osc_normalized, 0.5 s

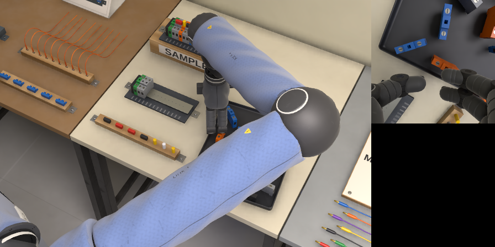R 740 -42 890, 0 -1 -100, -67 -74 1, 21, tips 0 -22 159, 15 21 160, -15 21 160. Base. Camera 27 -706 2181, 40 44 -80, 72 -69 -2

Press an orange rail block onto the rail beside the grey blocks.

[0.018, -0.160, -0.027, -0.004, -0.005, 0.016, 0.73, 0.000, 0.000, 0.000, 0.000, 0.000, 0.000, 0.000, 0.000, 0.000, 0.000, 0.000, 0.000]
